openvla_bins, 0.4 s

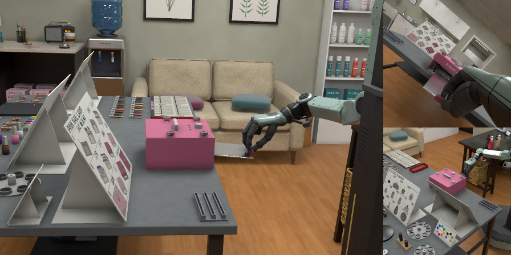R 229 72 1726, -44 87 22, -89 -39 -23, 3, tips 19 46 148, 31 68 149, 8 68 150, -13 51 68. Base. Camera 577, 4 -96 -27

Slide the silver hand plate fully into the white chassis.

91 128 123 129 128 127 0 128 128 128 128 128 128 128 128 128 128 128 128 128 128 128
